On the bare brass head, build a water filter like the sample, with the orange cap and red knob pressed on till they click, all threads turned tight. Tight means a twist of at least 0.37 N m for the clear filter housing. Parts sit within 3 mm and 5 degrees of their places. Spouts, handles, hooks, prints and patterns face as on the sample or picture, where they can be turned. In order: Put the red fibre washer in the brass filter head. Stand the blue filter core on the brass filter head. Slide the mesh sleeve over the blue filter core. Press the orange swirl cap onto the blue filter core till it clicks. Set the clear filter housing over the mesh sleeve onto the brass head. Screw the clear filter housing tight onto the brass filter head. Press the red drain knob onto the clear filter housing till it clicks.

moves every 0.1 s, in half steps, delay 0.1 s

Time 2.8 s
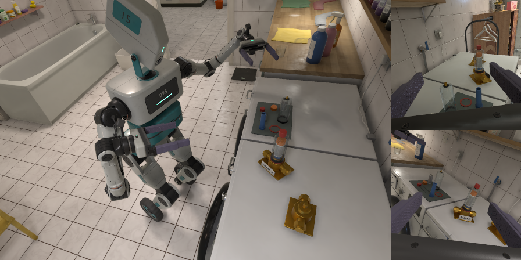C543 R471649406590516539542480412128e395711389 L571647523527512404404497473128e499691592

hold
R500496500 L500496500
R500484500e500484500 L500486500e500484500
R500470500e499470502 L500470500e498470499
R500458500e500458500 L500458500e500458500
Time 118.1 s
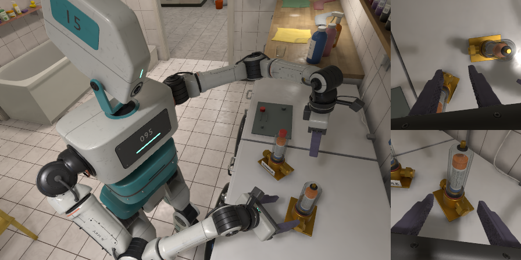C543 R552681342573558535544500410085e437678308 L586659389513599495457501410049e543614456

R475474488498498503500 L518530602498488496500
R488486492 L515530602498488496500
L512532600498486496500
L509530600498486496500
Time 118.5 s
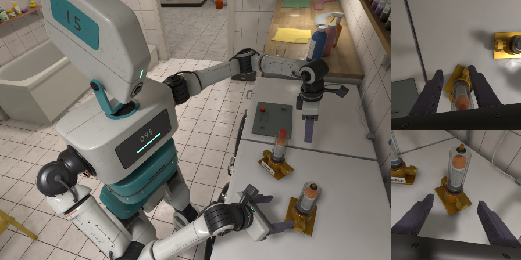C543 R548678340572560535544499410085e436677306 L589666411516598494466500406049e536619474

L505530603498486496500
L503530603497486493500
L501532602497486493500
L497530601500484493500
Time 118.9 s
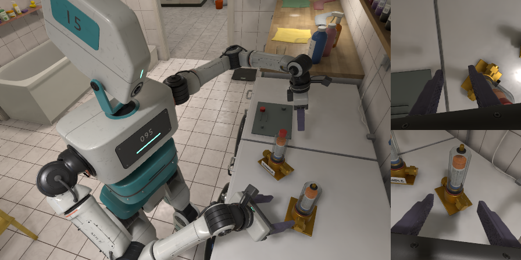C543 R548678340572560535545500410085e437677306 L590673434521598494476499403049e524621490

R500500500 L494530602501484491500
L489530601500484490500
Re498500499 L487530602500482490500e428506550
L484530603501482491500
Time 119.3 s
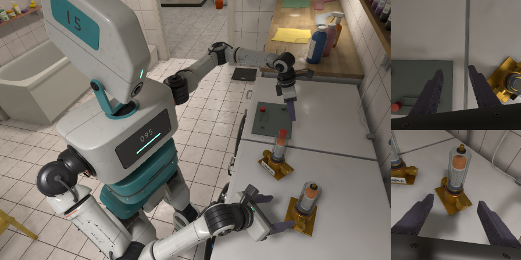C543 R548678340572560535545499410085e436677306 L587679456529596497489500401049e508622503

L483530600500482490500
L478530601500482490500
L475528601501484491500
L473530600500486493500e428504524
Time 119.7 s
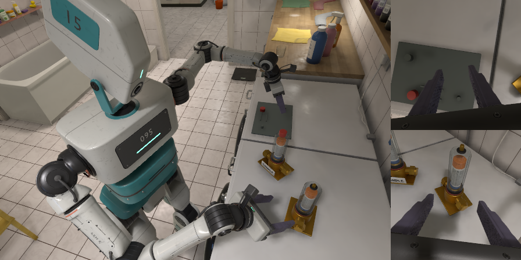C543 R548678340572560535545499411085e436677306 L583686478536593501502501400049e491622510

L473532597500486493500e429508519
Re503500499 L471536596500486493500e433508513
Re500496500 L471540594501484491500e438508509
Re496498502 L474546584500482490500e445510506
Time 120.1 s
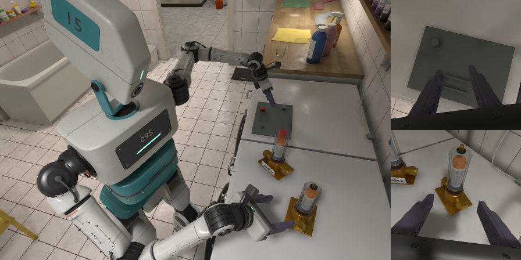C543 R548678340572560535545499410085e437677306 L577694499541591505513500401049e476624513

L479550570500482490500e454512503
R500500500 L486546546501484491500
L494536523501488491500
L498520506501492496500
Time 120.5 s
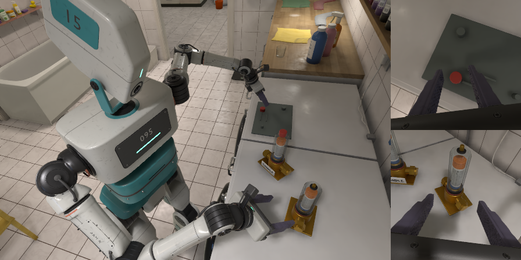C543 R548678340572560535545499410085e436677306 L574703510547588510524498403049e470626514

hold
hold
hold
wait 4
L499514502500500500495
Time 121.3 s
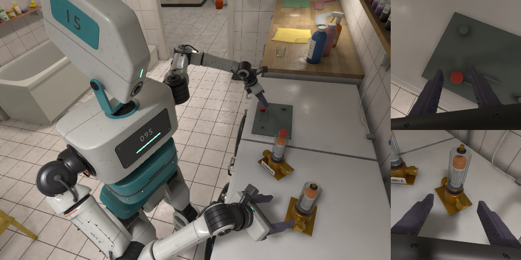C543 R548678340572560535545499410085e436677306 L573704510547588511526499403049e470626514

L499530502500502500500
L500536500
L501536498502502501500
L500528500
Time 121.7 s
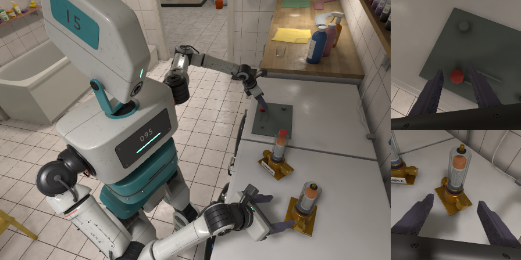C543 R548678340572560535545499410085e436677306 L573710510547588511525499403044e472627514

L499520502
L500510500e498512499
L500504500e496510499
Le497502501
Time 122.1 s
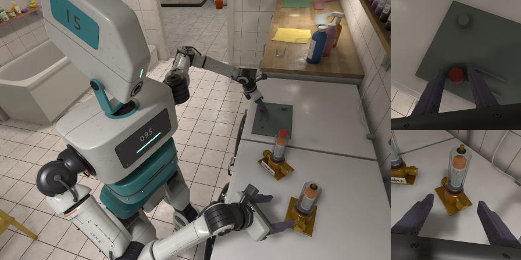C543 R548678340572560535545499410085e436676306 L573714510546588511524499403044e472629513

hold
hold
L500500500500500500471
hold
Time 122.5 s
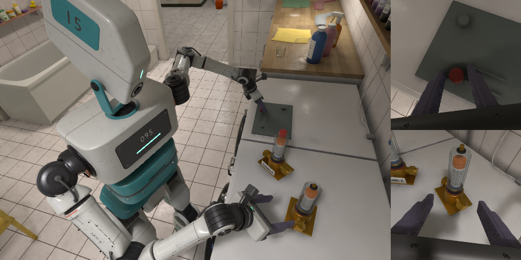C543 R548678340572560535545499410085e437677306 L573714510546588511524499403044e472629513

hold
hold
hold
hold
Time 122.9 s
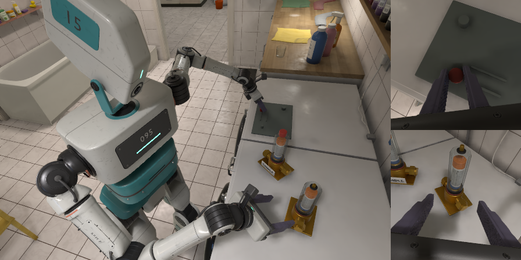C543 R548678340572560535545499410085e437677306 L573714510546588511524499403028e472629513

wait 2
L499480497500504500500
L499456497500508500500
L499430494500512500500
L500414490500516500500e477480502
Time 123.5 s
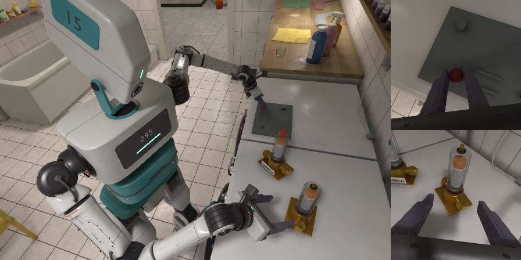C543 R548678340572560535545499410085e437677306 L573705510547588509519499402028e470626514

L501402477500520500500e480486501
L502398468500522500500
L500402454500524500500
L500408442500524500500
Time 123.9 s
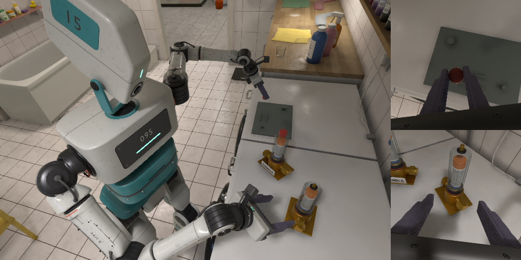C543 R548678340572560535545499410085e436677306 L573684503548588501503500400028e467622514

L501418431500524500500e510490500
L502426419500524500500e522498500
L502436412499522502500
L501444406497522501500
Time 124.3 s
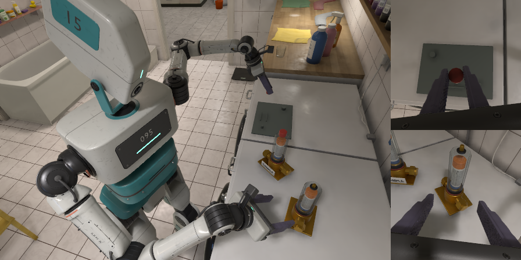C543 R548677340572560535545499410085e436676306 L573667486547588493485500401028e471619514

L500456401498522499500
L500460396500520500500
L500468393500518500500e559502492
L501474392500518500500
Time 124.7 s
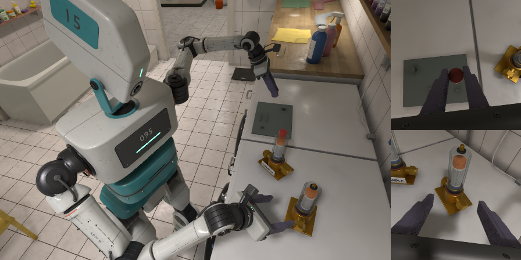C543 R548678340572560535544499410085e436677306 L573658463546588486470500404028e481618513

L501478392497518501500
L499484391497516501500
L500488389500514500500
L500492389500514500500
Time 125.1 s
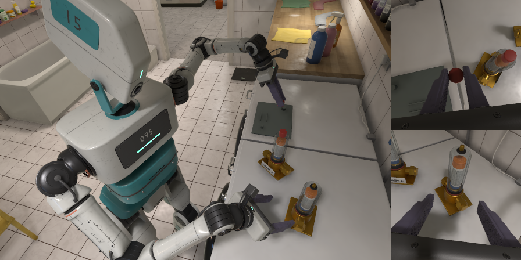C543 R548678340572560535544499410085e436677306 L573654439543588480459500409028e498618508

L500494389498512499500
L499494391498512499500
L499494391500512500500
L499496391500512500500
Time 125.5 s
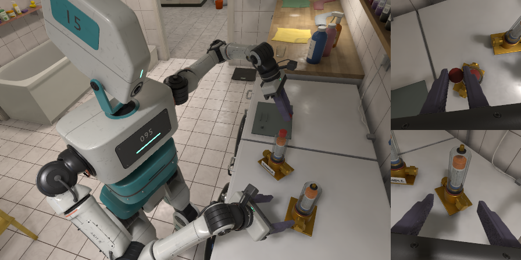C543 R548678340572560535544499410085e436677306 L573653415541588476451500413028e517620496

L500498389498512499500
Re500500500 L500498389498512499500e569506419
L499500391500514500500
L499500391498516499500
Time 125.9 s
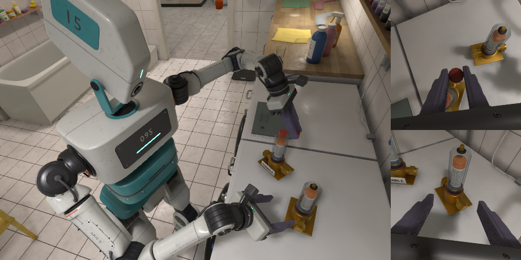C543 R548678340572560535544499410085e436677306 L573652391539588473443500418028e533622478

L499506391498518499500
L498510392498520499500
L498516400500524500500
L498522414498526499500
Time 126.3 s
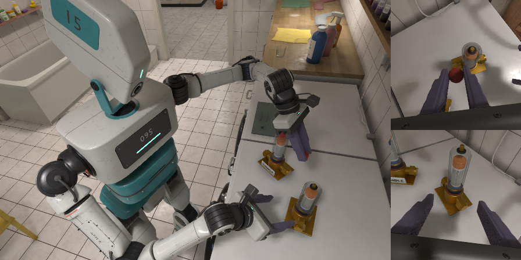C543 R548678340572560535544499410085e436677306 L572655368534588467431500428028e542623459

L498524446498522499500
L498520477498516499500
L499510494498510499500
hold
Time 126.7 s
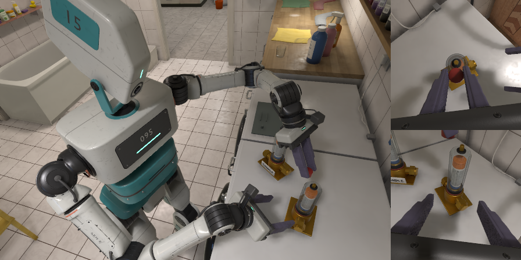C543 R548678340572560535545499410085e436677306 L572659360530588462422500437028e543626456

L500500500
hold
L501500498
L506500492
L512502482
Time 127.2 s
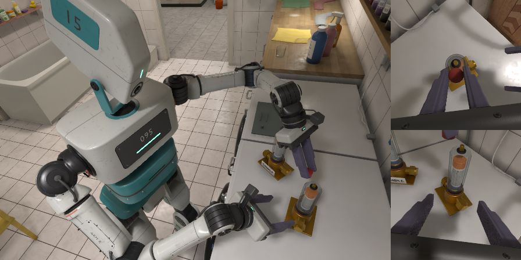C543 R548678340572560535545499410085e436677306 L573659360530588462422499437028e543626455

L520504475
L522506471
L517508478
L509510487500500500500
